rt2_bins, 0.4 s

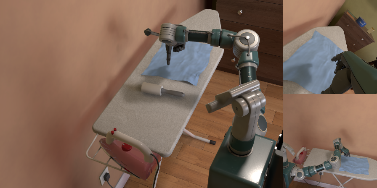R 525 -498 1002, 1 1 -100, 10 -99 -1, 72, tips 15 -12 123, 15 105 124, 6 43 75, -10 39 68, -21 39 60. Camera -73 753 2094, 39 -61 -70, -87 -48 -6

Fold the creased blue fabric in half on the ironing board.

0 130 110 121 128 123 128 97 128 134 129 128 122 129 128 128 128 128 129 127 128 128 128
